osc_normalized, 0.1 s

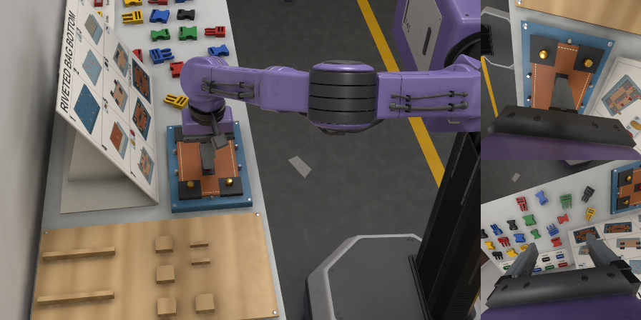R 594 -266 1106, 0 0 -100, 0 100 0, 94. L 529 99 900, 1 0 -100, 100 7 1, 0. Base. Camera 511 1043 1848, -3 -70 -71, -100 4 1

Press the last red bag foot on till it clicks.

[0.000, 0.000, 0.000, 0.000, 0.000, 0.000, -1.00, 0.000, 0.000, 0.000, 0.000, 0.000, 0.000, 1.00, 0.000, 0.000, 0.000]
